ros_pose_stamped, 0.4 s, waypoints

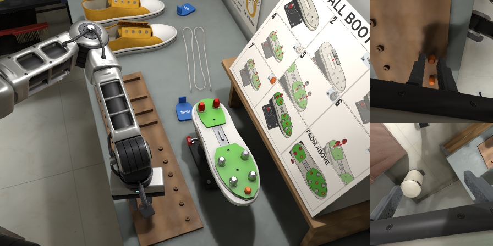R 321 -98 355, 0 0 -100, 0 100 0, 110. L 341 225 36, 0 0 -100, -98 -18 0, 22. Base. Camera 474 -176 873, -5 61 -79, 100 9 0
right_pose: {position: {x: 0.3212, y: -0.0978, z: 0.3554}, orientation: {x: 0.001, y: 1.000, z: 0.001, w: 0.000}}
right_gripper: {position: 0.1100}
left_pose: {position: {x: 0.3409, y: 0.2247, z: 0.0362}, orientation: {x: -0.768, y: 0.640, z: 0.001, w: 0.001}}
left_gripper: {position: 0.0217}
base: {forward: 0.0000, left: 0.0000, turn_left: 0.000}

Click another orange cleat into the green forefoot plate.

right_pose: {position: {x: 0.3209, y: -0.0975, z: 0.3548}, orientation: {x: 0.001, y: 1.000, z: 0.001, w: 0.000}}
left_pose: {position: {x: 0.3409, y: 0.2245, z: 0.0324}, orientation: {x: -0.771, y: 0.637, z: 0.001, w: 0.000}}
base: {forward: 0.0002, left: -0.0001, turn_left: -0.001}
